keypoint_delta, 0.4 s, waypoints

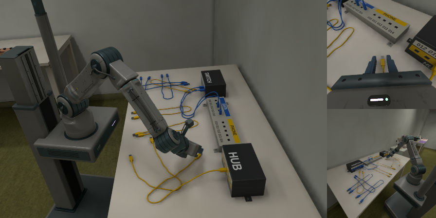R 73 764 879, 49 67 55, 74 0 -67, 30. Base. Camera 816, -4 54 84, 100 8 0

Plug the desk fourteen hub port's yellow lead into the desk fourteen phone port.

R503537497498500502499500502 B500500500
